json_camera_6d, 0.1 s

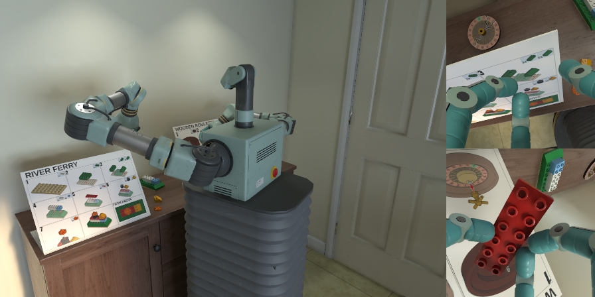R -113 -28 1779, -71 70 5, -65 -62 -45, 23, tips 0 -34 135, 14 8 130, -4 7 132. L -408 -30 1358, -36 71 61, 61 -32 72, 31, tips 0 48 147, 10 -6 146, -9 -5 147. Base. Camera 728, 1 -95 -32
{"right": {"position": [-0.113, -0.028, 1.779], "rotation": [0.283, 0.348, -0.894, -0.645, -0.621, -0.446], "gripper": 0.023, "thumb": [0.000, -0.034, 0.135], "index": [0.014, 0.008, 0.130], "middle": [-0.004, 0.007, 0.132]}, "left": {"position": [-0.408, -0.030, 1.358], "rotation": [-0.708, -0.631, 0.318, 0.611, -0.320, 0.725], "gripper": 0.031, "thumb": [0.000, 0.048, 0.147], "index": [0.010, -0.006, 0.146], "middle": [-0.009, -0.005, 0.147]}, "base": [0.000, 0.000, 0.000]}

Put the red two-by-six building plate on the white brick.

{"right": {"position": [-0.152, -0.038, 1.752], "rotation": [0.380, 0.312, -0.871, -0.570, -0.662, -0.487], "gripper": 0.009, "thumb": [0.000, -0.029, 0.133], "index": [0.014, 0.008, 0.130], "middle": [-0.002, 0.001, 0.129]}, "left": {"position": [-0.408, -0.030, 1.359], "rotation": [-0.707, -0.631, 0.319, 0.611, -0.319, 0.725], "gripper": 0.031, "thumb": [0.000, 0.048, 0.147], "index": [0.010, -0.006, 0.146], "middle": [-0.008, -0.005, 0.147]}, "base": [0.000, 0.000, 0.000]}
